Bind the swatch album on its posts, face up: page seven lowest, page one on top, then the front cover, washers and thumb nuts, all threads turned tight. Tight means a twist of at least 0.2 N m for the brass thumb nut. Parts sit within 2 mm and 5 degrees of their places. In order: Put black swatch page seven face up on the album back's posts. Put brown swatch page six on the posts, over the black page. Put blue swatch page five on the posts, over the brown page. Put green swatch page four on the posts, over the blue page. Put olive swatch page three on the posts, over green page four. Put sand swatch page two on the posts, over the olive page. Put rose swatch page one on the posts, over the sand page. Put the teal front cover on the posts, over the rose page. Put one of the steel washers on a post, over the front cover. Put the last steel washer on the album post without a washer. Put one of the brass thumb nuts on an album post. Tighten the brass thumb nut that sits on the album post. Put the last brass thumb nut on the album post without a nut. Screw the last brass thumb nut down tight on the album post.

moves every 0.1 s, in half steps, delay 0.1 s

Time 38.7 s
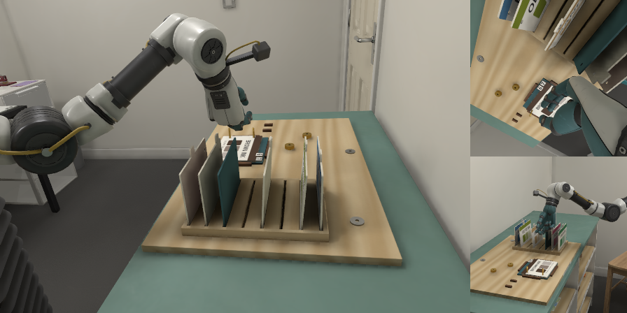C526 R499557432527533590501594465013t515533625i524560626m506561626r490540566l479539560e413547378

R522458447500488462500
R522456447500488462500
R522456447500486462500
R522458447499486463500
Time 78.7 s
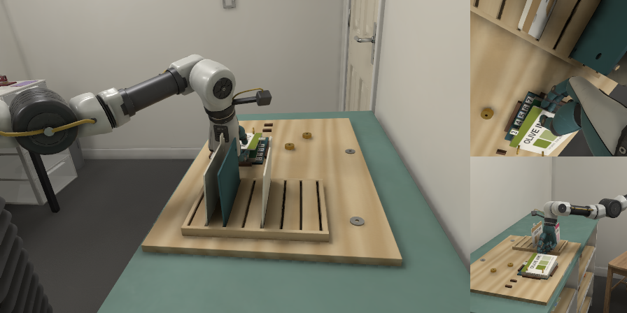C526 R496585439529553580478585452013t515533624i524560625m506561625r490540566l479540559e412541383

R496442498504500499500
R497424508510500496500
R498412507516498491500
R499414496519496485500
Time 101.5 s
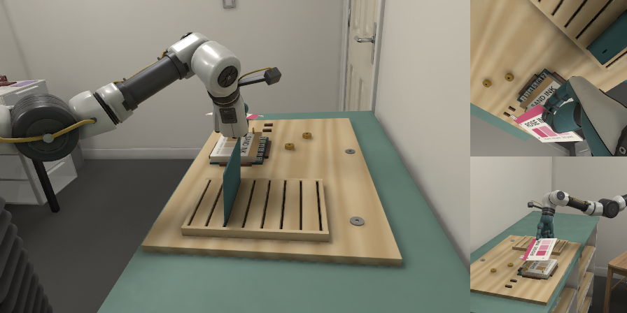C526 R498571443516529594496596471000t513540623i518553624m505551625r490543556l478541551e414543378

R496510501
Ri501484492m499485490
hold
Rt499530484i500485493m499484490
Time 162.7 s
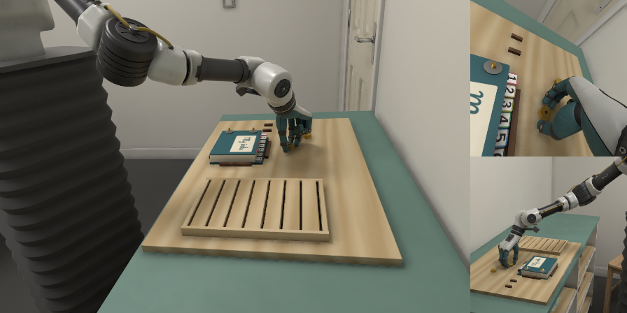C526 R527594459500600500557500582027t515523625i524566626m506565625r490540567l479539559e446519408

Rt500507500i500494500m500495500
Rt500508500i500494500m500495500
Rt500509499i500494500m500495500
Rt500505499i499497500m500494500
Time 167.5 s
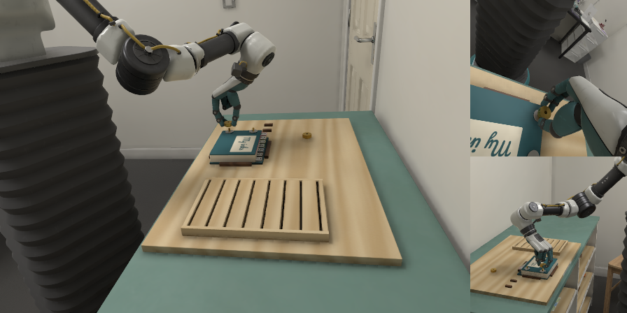C526 R485582481500600500409500543017t515528625i525560626m506559625r490543556l478542551e446528427

R500504500
R499504501
R499504501
R497502503
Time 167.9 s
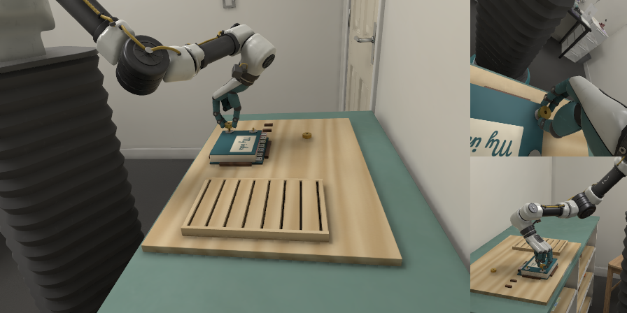C526 R485583481500600500410500543017t515528625i525560626m506559625r490543556l478542551e446529427

R498502504
R498502504
R497502503
R497502503
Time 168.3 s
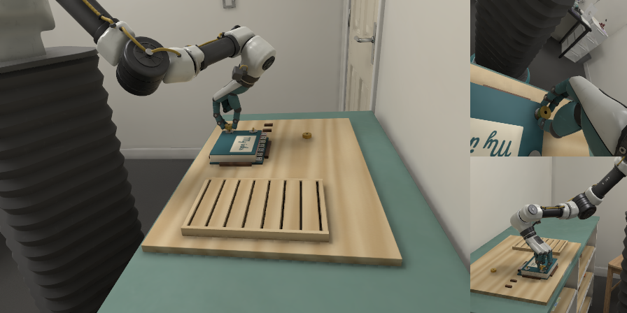C526 R485585482500600500409500543017t515528625i525560626m506559625r490543556l478542551e446529429

R497504500
Rt502519495
Rt502518495
Rt502520494i497489496m499492496
Rt502518495i498490496m499493497
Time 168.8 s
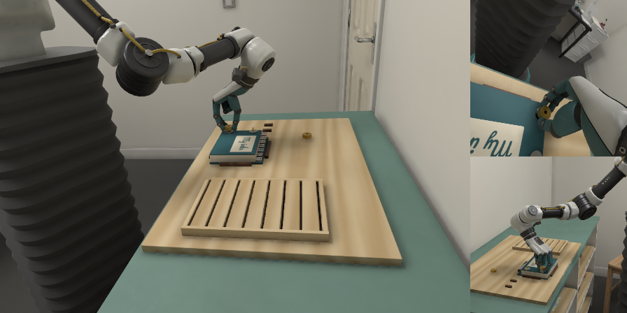C526 R485585481500600500410500543016t515528625i524560625m506558625r490543556l478542551e445530429

R499498501m500494497
R499500501t502517496i498491497
R499500501500500497500m500495498
Rm500494498
R499502501500504500500t502518495i498489497
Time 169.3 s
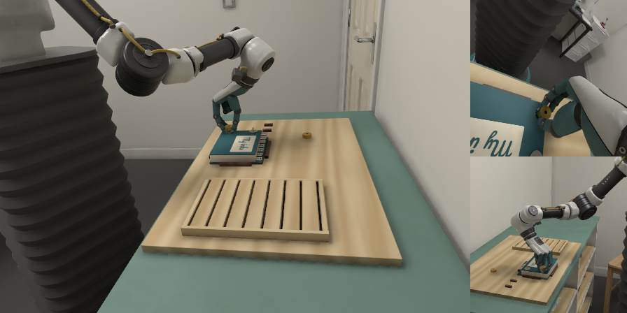C526 R485585482501600500409501542017t515528625i524560625m506558625r490543556l478542551e445530429

R499502501500524500500t502520494i498488496m500492497
R499502501500550500500
R500502500501578499500
R503502500501598499500
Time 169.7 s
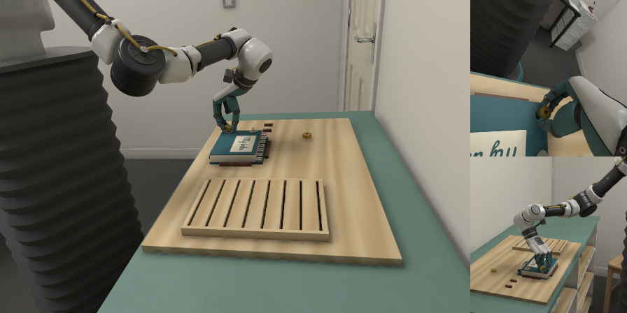C526 R485586482501600500427501569016t515528625i524560626m507558625r490543556l478542551e444526418

R501502499501602499500
R501502499503596500500
R501504499501590501500
R500502500500586500500
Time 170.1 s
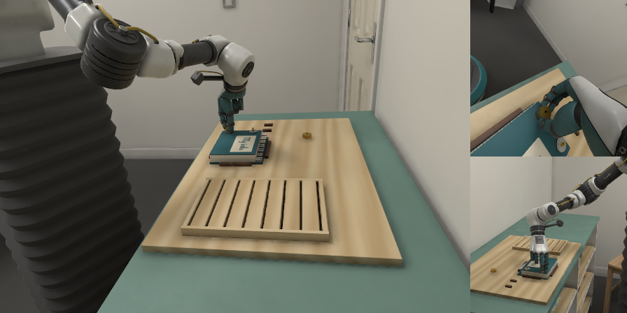C526 R486586482500600500480500598016t514528625i525560626m507559625r490543556l478542551e442518403

R500502500501580499500
R500502500501578499500
R499502499501582499500
R499502499500586500500t504520494m499492496
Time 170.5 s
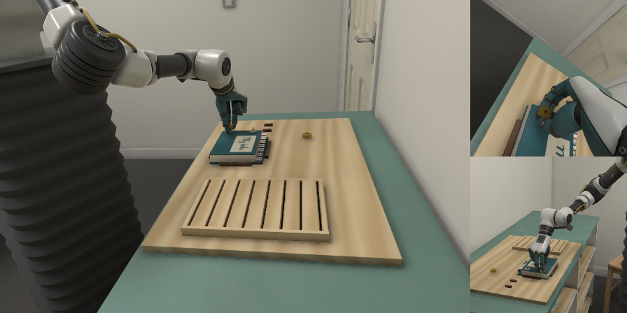C526 R486586481500600500543500590016t514528625i525560626m507559625r490543556l478542551e430521396

R499502499500590500500
R499502499500602500500
R499502499499612499500
R499502499499620499500
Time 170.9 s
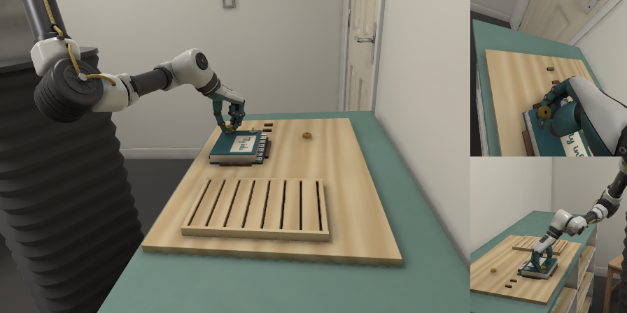C526 R486586481500600501587500549016t515528625i525560626m506558625r490543556l478542551e417533403

R499502499499620499500
R497502500499624501500
R497502500499620501500
R497502500499598499500
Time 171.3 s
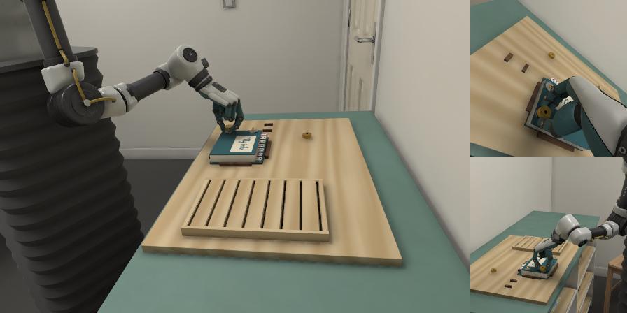C526 R486586480500600501594500466016t516528625i524560626m506558625r490543556l478542551e404548430

R496502501499572499500
R497502500499542501500
R497502500499516501500
hold
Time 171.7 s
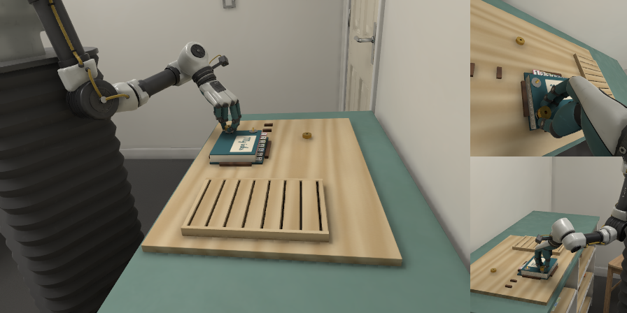C526 R486586480501600500571500429016t515528625i524560625m506558625r490543556l478542551e407549446

hold
R498498504t501510498i499494498m500497499
R498496504499494501500t499500500i500499500m500499500
R498496504500474500500t500498500i500502500m500502500
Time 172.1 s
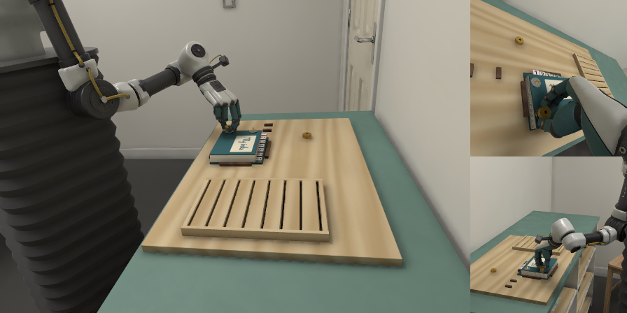C526 R486586480500600500572500430018t515527625i525561626m506559625r490543556l478542551e407549446

R498498504500450500500t500496500i500504500m500504500
R498498504500420500500t500493499i500509499m500510499r500499502l500499501
R500498503500398500500t500497499i500509499m500511499r500498505l500499503
R499496501500386500500t500500499i499505500m500508500r500499504l500499503
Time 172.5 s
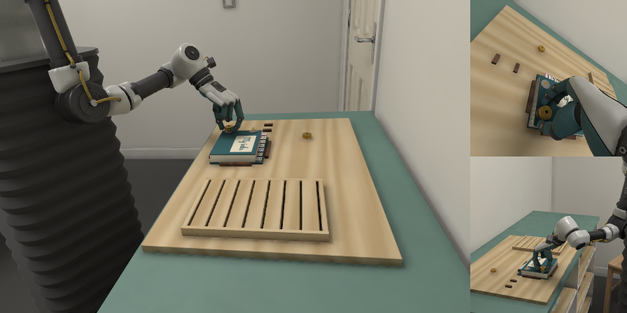C526 R486586481500600500597500476032t515521624i525569625m506568624r490542558l478541552e403548432

R499496501500382500500t500502500m500502501r501497504l501499506
R498496504501380499500i499499500r500498504l501499504
R498496504501384499500t500501500l501499504
R498496504501394501500r500500502
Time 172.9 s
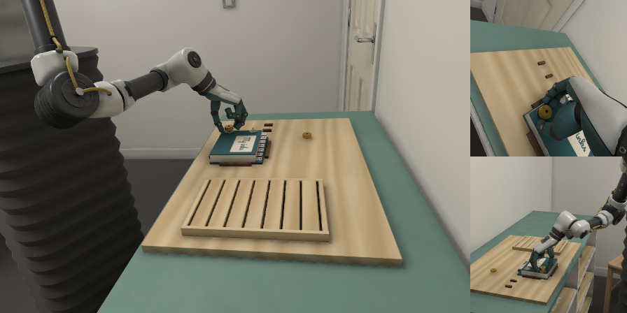C526 R486586481501600499588500548032t515523624i524570625m506570625r490539563l479539558e410540411

R498496504501408501500r500500502
R498496504501414501500
R499496501500420500500r500501501
R500498500500422500500
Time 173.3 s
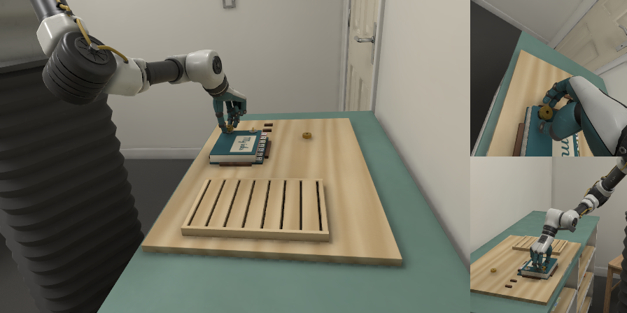C526 R485586481501600500540500592032t515523624i524570625m506570625r490539565l479539559e428522396

R501498501499424501500
R501496501499422501500
R500494503500420503500
R499496501501414501500t500504500i500496500m500495500
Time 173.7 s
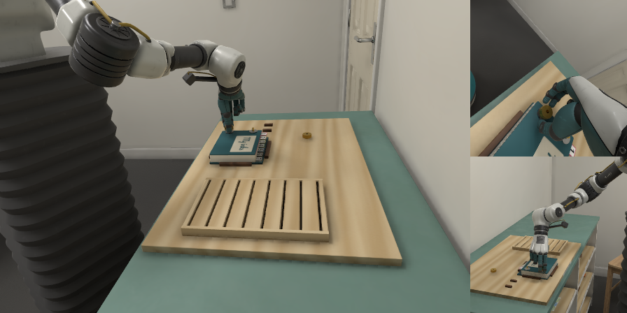C526 R485586481501600499478501598032t515524624i524570625m506570625r490540566l479539559e441517401

R497496503500406500500
R497496503499402501500t500504500i500496500m500495500
R497496503499414501500t500504500i500496500m500495500
R497496503499434501500t500499500i500496500m500495500
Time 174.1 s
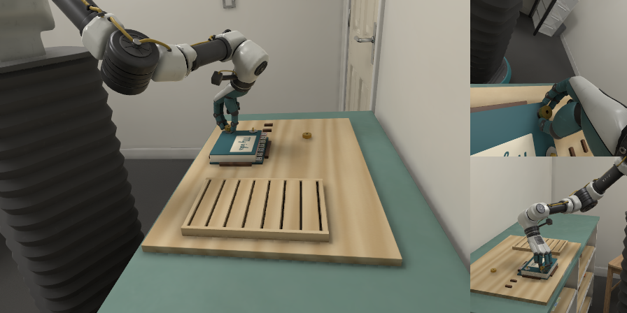C526 R485586481501600501428500569023t515527624i524565625m506565625r490540566l479539559e444524414

R497498500497464500500i500496500m500495500
R497498500497494500500i500496500m500495500
R499498499499524499500t500502500i500501500m500499500
R500498497500552500500t500508499i500499500m500498499r500500499
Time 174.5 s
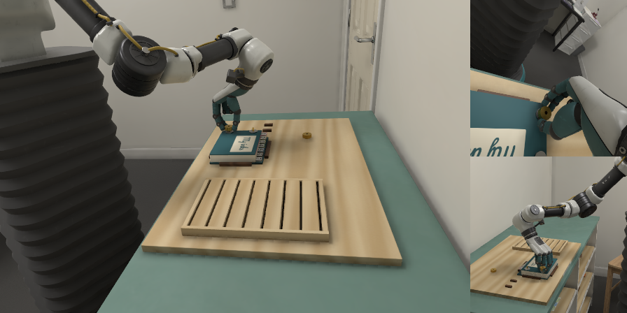C526 R485586482500600500416500554021t515525624i524561625m506560626r490540566l479539559e445528424

R500498497500578500500t501512497i499496498m500496497r500500497l500500498
R500498500500596500500t502515496i499493498m500493496l501500497
R497496500500598500500t503513497r500500497
R497496500501590499500r500500497l501501497
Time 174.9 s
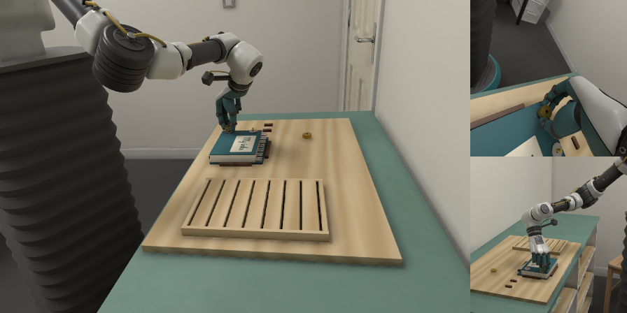C526 R486586481500600499458501591017t514529624i524562625m506561625r490540563l479539557e443522409

R499496501501584499500m499492497r500500497
R497496503501582499500r500500497l500500498
R497496503501578499500r500501497l500500498
R497496503501578499500
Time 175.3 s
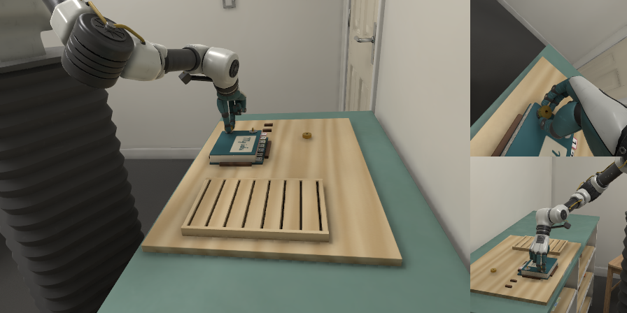C526 R486586481500600499516501599017t514529624i524562625m506560625r490540559l479540554e438516396

R497496503501582499500m500493497r500501498l500501498
R498496504501586499500
R498496504501592499500
R498496504501604499500t504513497r499501499l500501499
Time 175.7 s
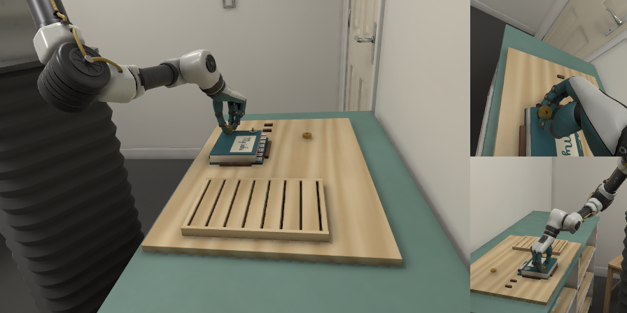C526 R486586481500600500567500574017t514528624i524562625m506560625r490541557l479541552e424526398

R500496503500614500500
R498496504500620500500
R498496504499620499500
R498496504499620499500
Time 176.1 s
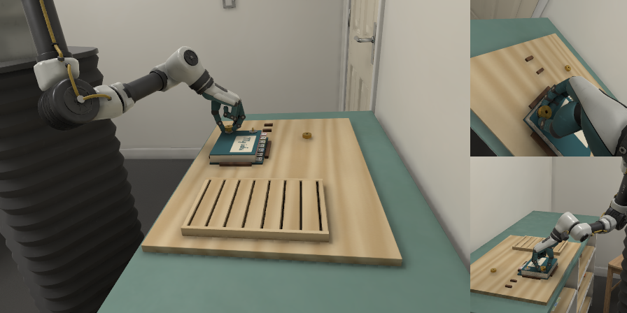C526 R486586480500600500600500492017t515529624i524562625m506560625r490542556l478542551e404546426

R498496504499612499500
R498496504499594499500
R500496503499566499500
R500496503499534499500
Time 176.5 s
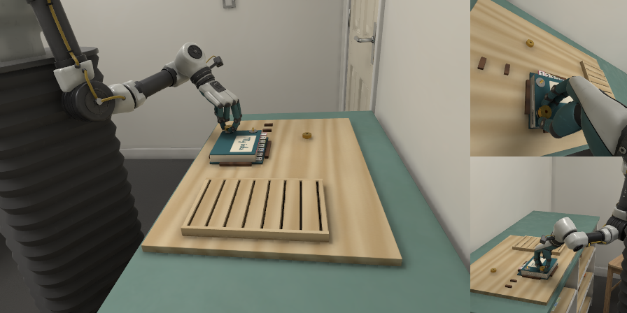C526 R485586481500600500577500436017t515529624i524562625m506560625r490542556l478542551e405549443

hold
hold
Rt503511497m500494498r500501499
R500496503500494500500t501505499i499497499m500497499r500501500
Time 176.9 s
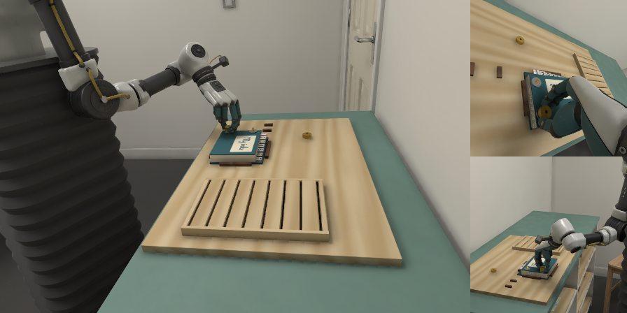C526 R485586481500600500571499430017t515529624i524562625m506560625r490542556l478542551e407549447

R500496503500474500500t500499500i500501500m500501500r500499500
R500496503500450500500t500497500i500503500m500503500r500499500
R500496503500422500500t500496500i500504500m500505500
R499498501500398500500t500494500i500507500m500509500r500500503l500499501
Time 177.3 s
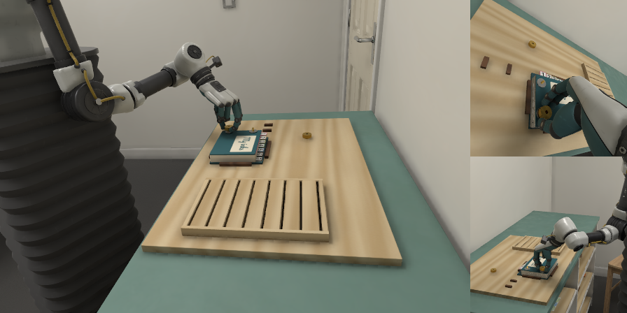C526 R486586481500600500586500449022t515526625i524564625m506563626r490541556l478542551e405549442

R499498501500384500500t500498500i500505500m500508499r500499504l501498505
R499496501501382499500m500504500r500501505l500499504
R499496501501382499500r500499505l500499502
R497498503500384500500r500499505l500500502
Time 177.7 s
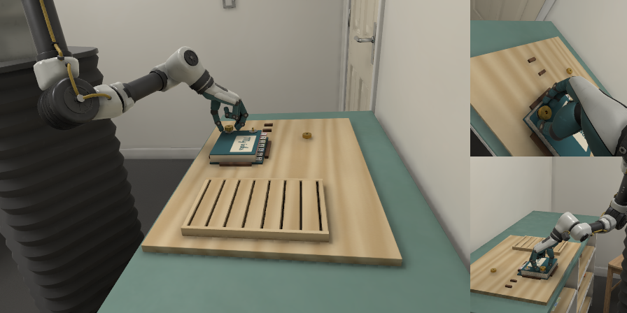C526 R486586481501600500592499538032t515523625i524570625m506571625r490541562l478540555e410540411

R497498503501394501500
R497498503501408501500r500500502
R500498503500414500500r500500501l500500502
R500498503499420501500
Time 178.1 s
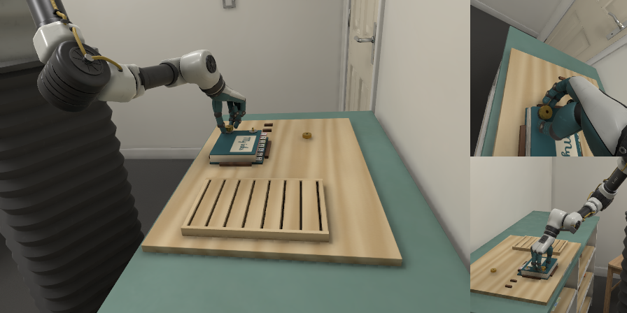C526 R485586481501600500552499585032t515523625i524570625m506570626r490540565l478540557e424526397

R500498500499424501500
R500498500499426501500l501500501
R500496500500422503500
R500496503500420503500
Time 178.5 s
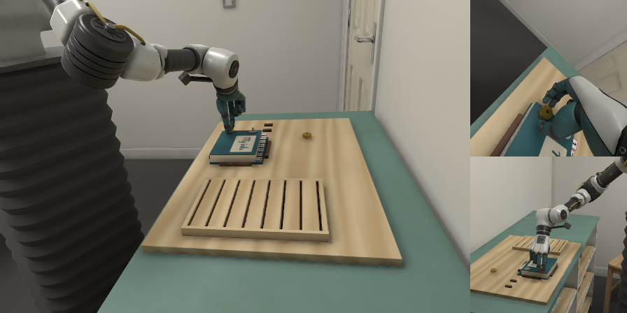C526 R485586481501600499500501600032t515523625i524570625m506570626r490540566l479540559e438516397

R500496503500414500500t500505500i500495500m500494500l500499501
R497496503500404500500
R497496500499402501500t500505500i500495500m500494500
R499496501499414501500t500502500i500494500m500494500
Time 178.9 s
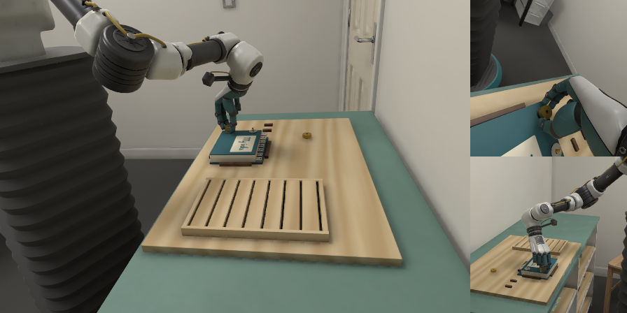C526 R485586481501600501440500580023t515527625i524566626m506565626r490540566l479539560e443522409

R497496503499436501500t499500500i500495500m500494500
R497498500499464501500i500499500m500494500
R499498499497494500500t500506499i499498499m500499499
R499498499497524500500t501513497i499495498m500498498r500501498l501501498
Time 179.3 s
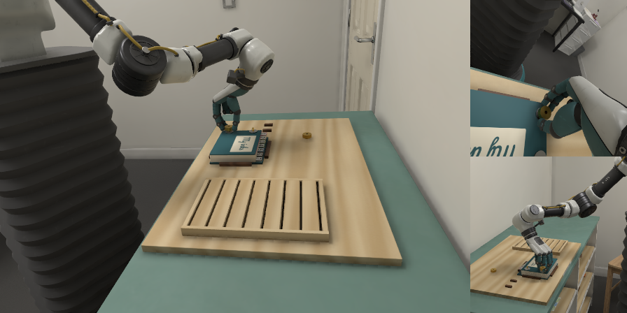C526 R485586482500600501414500551020t515526625i524563626m506560626r490540566l478539560e445528424

R499498499499552499500t501513496i499494498r500500497
R499498499500578500500t502511497m500496498r500500497l501500497
R497496500500596500500t503512497i499493498m500495498r500500497l501500497
R497496500500598500500t504514496m500494497r500500497
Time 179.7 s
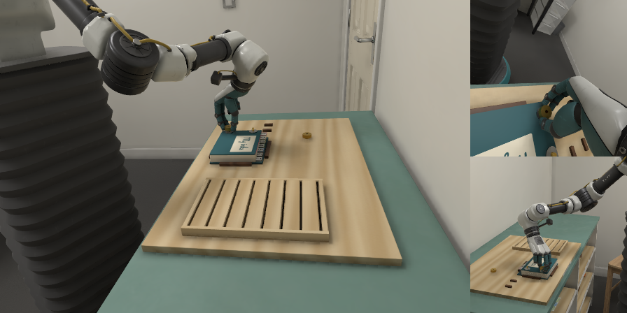C526 R486586481500600500442501582018t514529624i524563625m506561625r490540563l479539557e444524414

R497498500501590499500i499492498m500493497r500500497l500500498
R499498501501584499500r500500497l500500498
R497496503501580499500l500500498
R497496503501578499500r500501497l500501498
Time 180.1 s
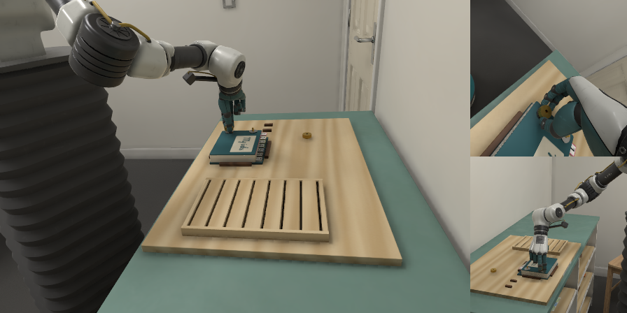C526 R486586481500600499509501600017t514529624i524562626m507561625r490540559l479540554e438516397

R497496503501578499500
R497496503501582499500
R497496503501584499500t505514496r499501499l500501499
R497496503501592499500
